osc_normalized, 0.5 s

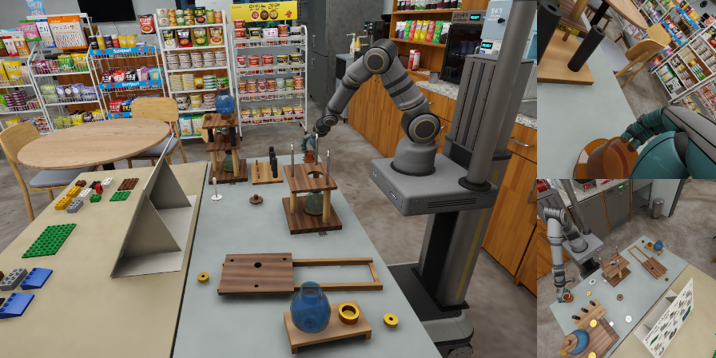R 365 -317 62, 0 0 -100, 48 -88 0, 52, tips 13 5 105, 18 70 106, 3 69 105. Base. Camera 650 969 615, -6 -89 -46, -99 10 -5

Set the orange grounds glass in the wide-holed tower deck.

[0.000, 0.000, 0.000, 0.000, 0.000, 0.000, 0.21, 0.000, 0.001, 0.000, 0.000, -0.039, 0.000, 0.000, -0.014, -0.002, 0.000, 0.000, 0.000]
